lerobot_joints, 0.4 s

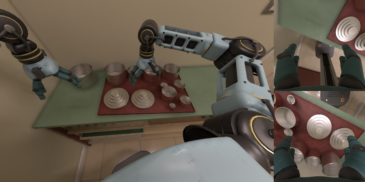R joints 101 60 -90 112 -81 97 142, 437 -238 211, 0 0 -100, 0 100 0, 112, tips 19 -75 126, 19 77 125, -19 77 125, -19 -77 125. L joints 109 34 -92 91 -74 98 -33, 488 129 270, 0 0 -100, 0 -100 0, 112, tips 19 66 131, 19 -66 131, -19 -66 131, -19 66 131. Torso joints 674. Base. Camera 122 -34 568, 56 -28 -78, -45 -89 0
{"right_j1.pos": 100.9, "right_j2.pos": 60.1, "right_j3.pos": -89.9, "right_j4.pos": 112.0, "right_j5.pos": -81.3, "right_j6.pos": 96.8, "right_j7.pos": 142.4, "right_grip.pos": 100, "right_thumb_x.pos": 18.6, "right_thumb_y.pos": -75.2, "right_thumb_z.pos": 125.9, "right_index_x.pos": 18.6, "right_index_y.pos": 76.7, "right_index_z.pos": 124.9, "right_middle_x.pos": -18.6, "right_middle_y.pos": 76.7, "right_middle_z.pos": 124.9, "right_ring_x.pos": -18.6, "right_ring_y.pos": -76.7, "right_ring_z.pos": 124.9, "left_j1.pos": 108.9, "left_j2.pos": 34.3, "left_j3.pos": -92.0, "left_j4.pos": 90.6, "left_j5.pos": -74.2, "left_j6.pos": 98.4, "left_j7.pos": -32.8, "left_grip.pos": 100, "left_thumb_x.pos": 18.6, "left_thumb_y.pos": 66.1, "left_thumb_z.pos": 131.0, "left_index_x.pos": 18.6, "left_index_y.pos": -66.1, "left_index_z.pos": 131.0, "left_middle_x.pos": -18.6, "left_middle_y.pos": -66.1, "left_middle_z.pos": 131.0, "left_ring_x.pos": -18.6, "left_ring_y.pos": 66.1, "left_ring_z.pos": 131.0, "t1.pos": 673.8, "forward.pos": 0.0, "left.pos": 0.0, "turn_left.pos": 0.0}

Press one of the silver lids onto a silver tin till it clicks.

{"right_j1.pos": 92.1, "right_j2.pos": 61.2, "right_j3.pos": -94.5, "right_j4.pos": 113.8, "right_j5.pos": -90.1, "right_j6.pos": 87.0, "right_j7.pos": 142.6, "right_grip.pos": 89, "right_thumb_x.pos": 18.6, "right_thumb_y.pos": -55.1, "right_thumb_z.pos": 130.8, "right_index_x.pos": 18.6, "right_index_y.pos": 57.7, "right_index_z.pos": 131.0, "right_middle_x.pos": -18.6, "right_middle_y.pos": 57.8, "right_middle_z.pos": 131.0, "right_ring_x.pos": -18.6, "right_ring_y.pos": -57.8, "right_ring_z.pos": 131.0, "left_j1.pos": 108.9, "left_j2.pos": 34.3, "left_j3.pos": -92.0, "left_j4.pos": 90.6, "left_j5.pos": -74.2, "left_j6.pos": 98.4, "left_j7.pos": -32.7, "left_grip.pos": 100, "left_thumb_x.pos": 18.6, "left_thumb_y.pos": 66.1, "left_thumb_z.pos": 131.0, "left_index_x.pos": 18.6, "left_index_y.pos": -66.1, "left_index_z.pos": 131.0, "left_middle_x.pos": -18.6, "left_middle_y.pos": -66.1, "left_middle_z.pos": 131.0, "left_ring_x.pos": -18.6, "left_ring_y.pos": 66.1, "left_ring_z.pos": 131.0, "t1.pos": 673.8, "forward.pos": 0.0, "left.pos": 0.0, "turn_left.pos": 0.0}
